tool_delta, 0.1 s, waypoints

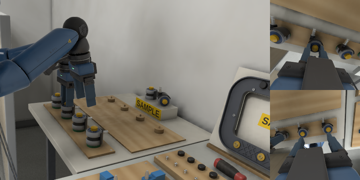R -143 276 857, 14 99 9, 53 0 -85, 80. L -243 348 1026, 0 100 0, 61 0 -80, 32. Base. Camera 417, 2 27 96, 100 -7 0

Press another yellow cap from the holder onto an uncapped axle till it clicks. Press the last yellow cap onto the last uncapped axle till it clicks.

R500499500500498500500 L500500500500500500500 B500501500
